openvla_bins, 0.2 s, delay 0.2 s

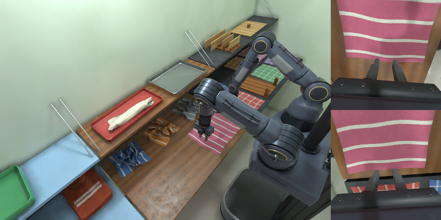R 462 3 1319, 10 72 69, -72 -42 55, 33. L 243 174 1169, 10 72 69, 72 43 -55, 32. Base. Camera 1013, -10 -72 -69

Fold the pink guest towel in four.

127 128 129 128 128 128 77 128 128 128 128 128 128 74 128 128 128
